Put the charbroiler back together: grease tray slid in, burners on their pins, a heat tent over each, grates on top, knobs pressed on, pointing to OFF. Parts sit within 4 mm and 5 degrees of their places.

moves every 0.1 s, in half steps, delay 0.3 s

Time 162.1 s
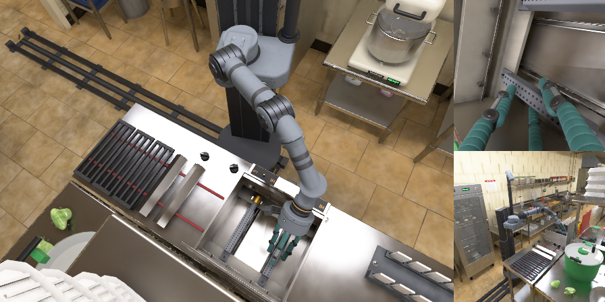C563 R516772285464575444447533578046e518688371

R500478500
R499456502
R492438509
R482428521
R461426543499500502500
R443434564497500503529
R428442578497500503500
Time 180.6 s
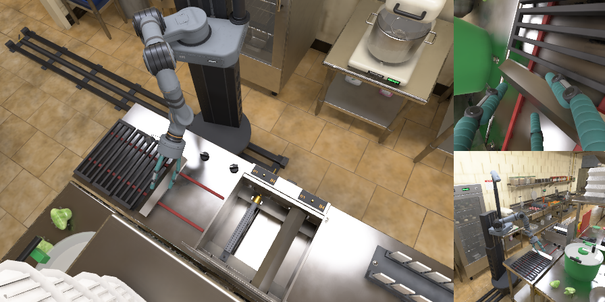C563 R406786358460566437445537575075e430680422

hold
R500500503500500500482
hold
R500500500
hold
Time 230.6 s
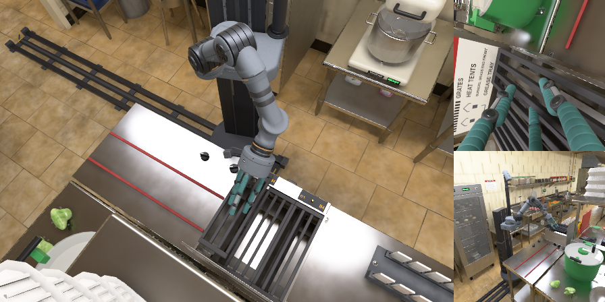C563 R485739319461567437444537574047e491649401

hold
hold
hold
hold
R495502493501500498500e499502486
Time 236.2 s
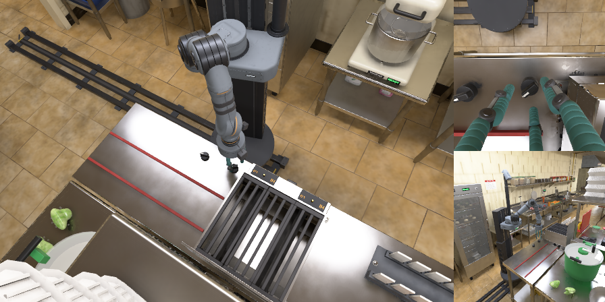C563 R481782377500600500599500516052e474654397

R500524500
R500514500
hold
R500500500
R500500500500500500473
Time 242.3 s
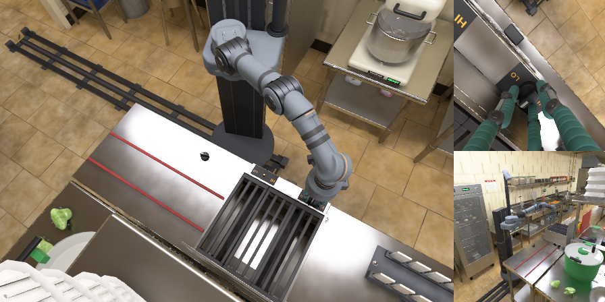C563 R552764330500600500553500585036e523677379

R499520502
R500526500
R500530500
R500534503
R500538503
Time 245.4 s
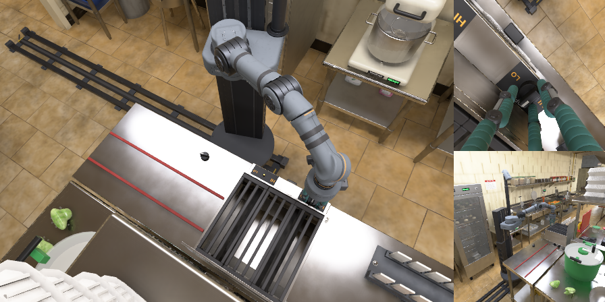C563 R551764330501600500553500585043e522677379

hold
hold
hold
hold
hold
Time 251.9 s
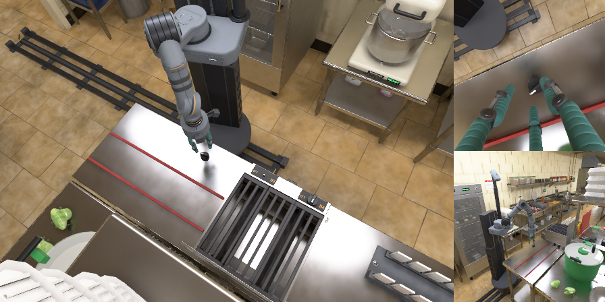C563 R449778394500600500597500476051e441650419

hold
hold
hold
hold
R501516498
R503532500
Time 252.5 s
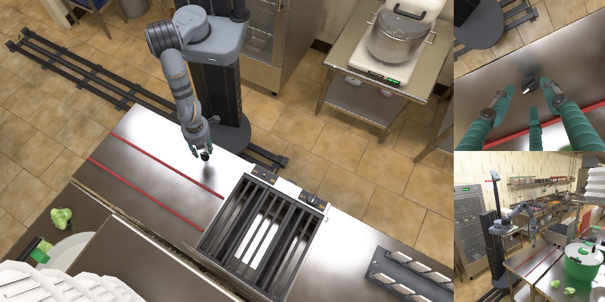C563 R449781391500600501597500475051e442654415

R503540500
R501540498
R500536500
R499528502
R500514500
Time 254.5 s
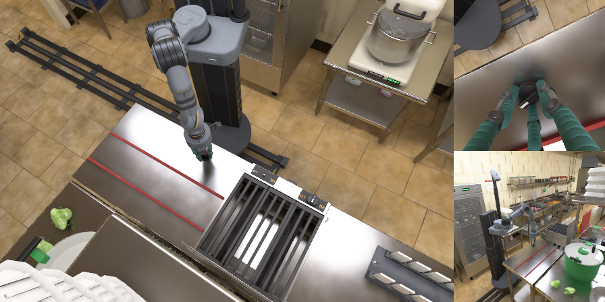C563 R450792391500600500597500475036e444663409

R548424475502462501500
R573424460502448501500
R590430450500438500500
R598436447500432500500
R601442446500430500500
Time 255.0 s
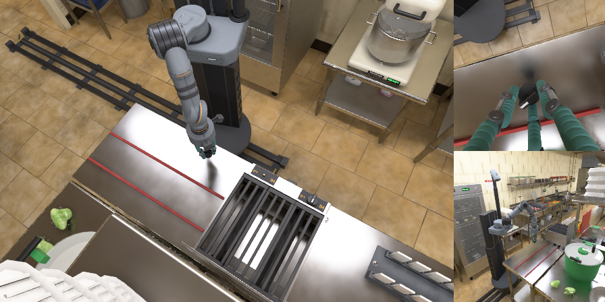C563 R455779388500600500599500489036e445654414

R603448443500430500500
R605452442500430500500
R607458442500434500500
R607468442498442499500
R599482445498456499500
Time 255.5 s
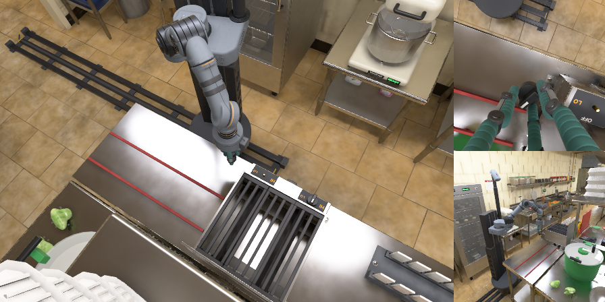C563 R483760372500600501583500555036e459652415

R584498453497472500500
R556518469497486500500
R529528485
R509520492
hold
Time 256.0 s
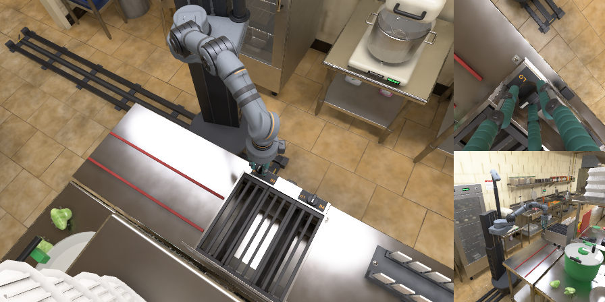C563 R509755358499600501554500584036e479665407

hold
hold
hold
hold
R498502499
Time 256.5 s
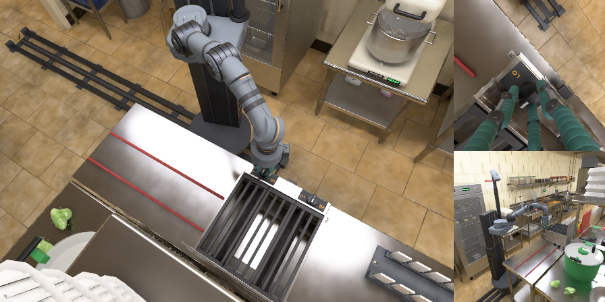C563 R511758357500600500554500584036e482669405

R500508497
R501510496500502497500
R500510497
R498510499
R500512500
R501512498
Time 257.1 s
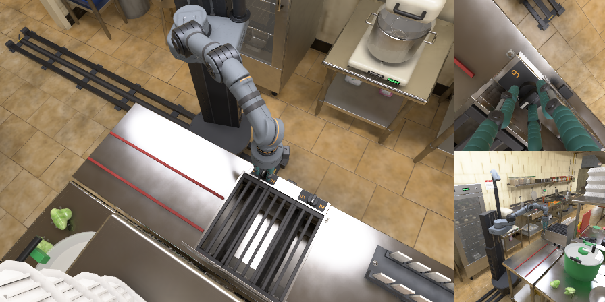C563 R511760356500600500554500584036e482670405

R500512500
R501512498
R501512498
R501510498
R501510498
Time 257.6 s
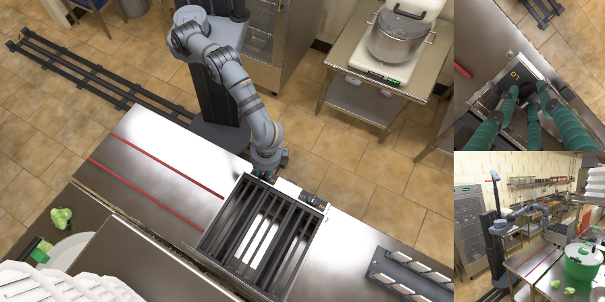C563 R510763356501600500554500584036e482672404

R501512498
R501518498
R501502498
hold
hold
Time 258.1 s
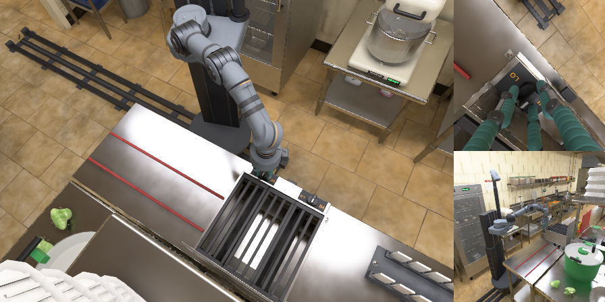C563 R510764356501600499555500584036e482673404

hold
hold
hold
R501504498
R501508498
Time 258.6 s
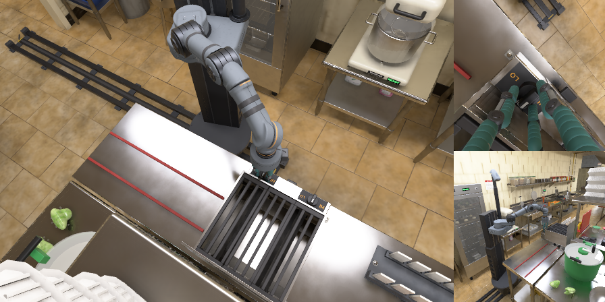C563 R510764356501600500554500584036e482672404

R501514498
R501518498
R501524498
R501528498
R501532498
R501538498
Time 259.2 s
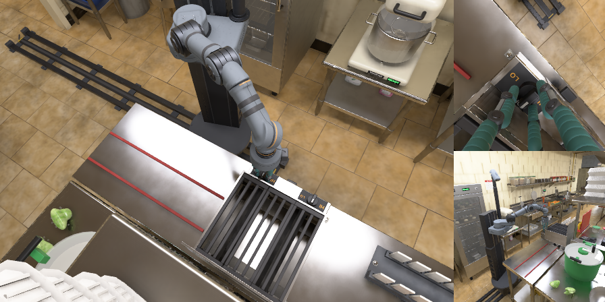C563 R510764356501600499554500584036e482673404

R501542498
R501546498
R504506493502500501500
R502506494
hold
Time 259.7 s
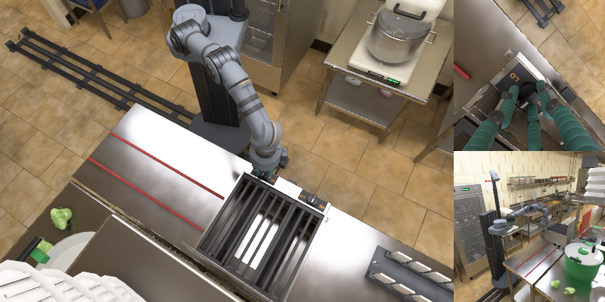C563 R510765356501600498555500584036e482673404

hold
hold
hold
R501504498
R501502498
R501500498
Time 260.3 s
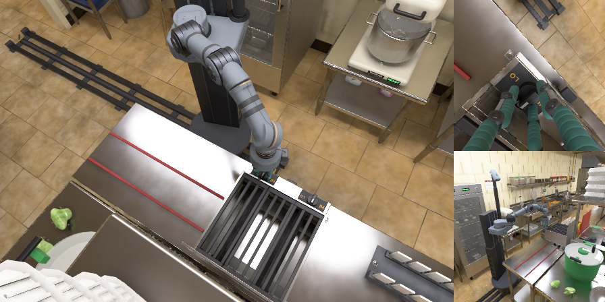C563 R510765356501600500555500584036e482673404

hold
hold
hold
hold
R501498498
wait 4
R501500498502500501510
hold
hold
R500502500
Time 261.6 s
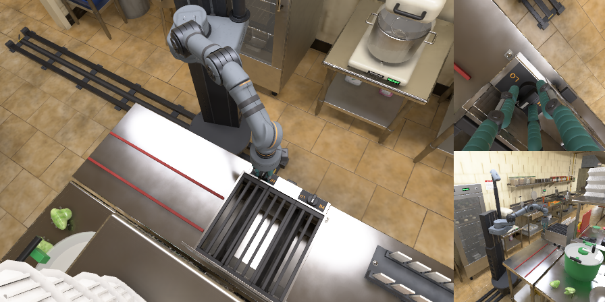C563 R510765356501600500555500584036e482672404

hold
hold
hold
hold
R502478501
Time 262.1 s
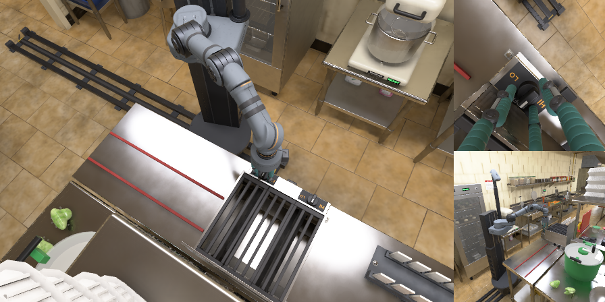C563 R511765356500600500555500584046e482673404

R503454503500500500503
R505430507497500500500
R508418515495500503519
R516410527488500508500
R526412540482500511530
R529416546480500514500
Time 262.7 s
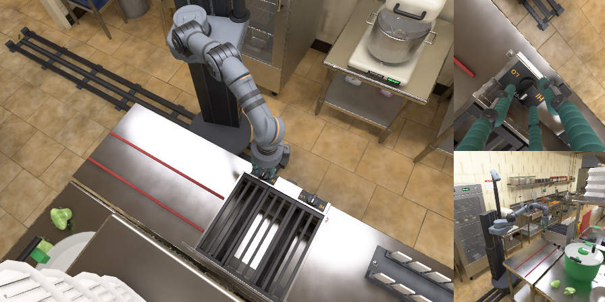C563 R511756356501600499555500584049e482668406

R528424545480500514522
R523442535484500513500
R516462524489500509500
R508482512
R502496504499500502500
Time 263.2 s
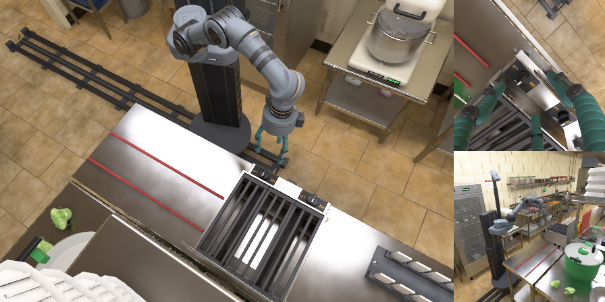C563 R517734365492599485554517582081e486651422

hold
hold
hold
R502500501
hold
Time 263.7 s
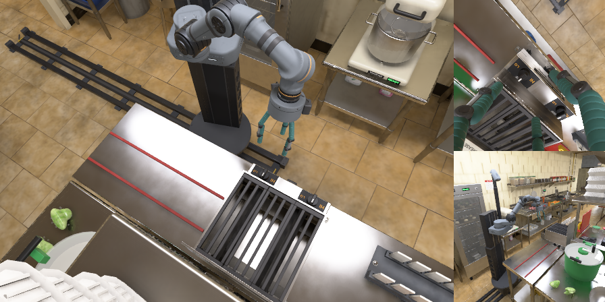C563 R520727370487597478553526581090e488648427

hold
hold
hold
hold
hold
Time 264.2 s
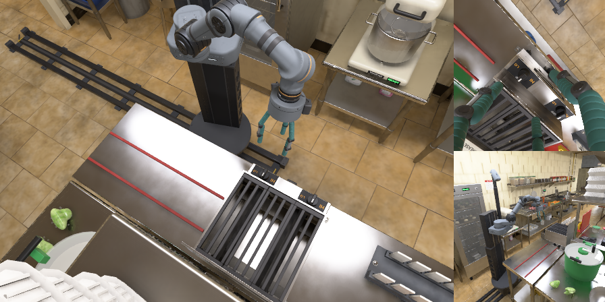C563 R520727370487597478553525581090e488648427

hold
hold
hold
hold
hold
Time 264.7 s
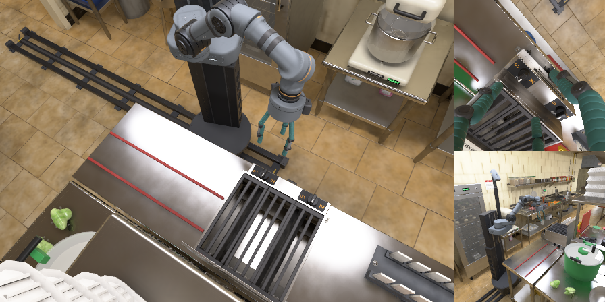C563 R520727370487597478553525581090e488648427

done
